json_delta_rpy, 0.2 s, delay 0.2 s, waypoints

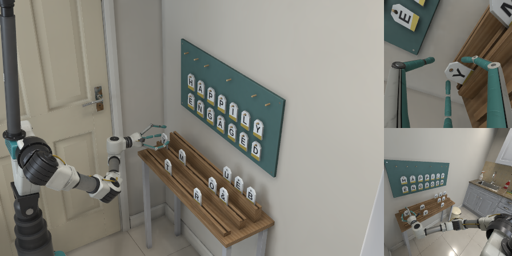R 792 194 124, 99 4 -12, -12 0 -99, 81, tips 0 -47 199, 41 23 199, -40 24 200. Base. Camera -220 -1792 1536, 44 73 -52, 86 -51 1

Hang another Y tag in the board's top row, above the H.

{"arm": {"position": {"x": -0.4, "y": 0.0, "z": 0.2}, "rotation": {"roll": 0.1, "pitch": -0.9, "yaw": 0.2}, "grip": 0.35, "thumb": {"thumb_x": 0.0, "thumb_y": 11.0, "thumb_z": 0.0}, "index": {"index_x": -10.0, "index_y": -6.0, "index_z": 0.0}, "middle": {"middle_x": 10.0, "middle_y": -6.0, "middle_z": 0.0}}, "base": {"forward": 0.0, "left": -0.4, "turn_left": 0.0}}
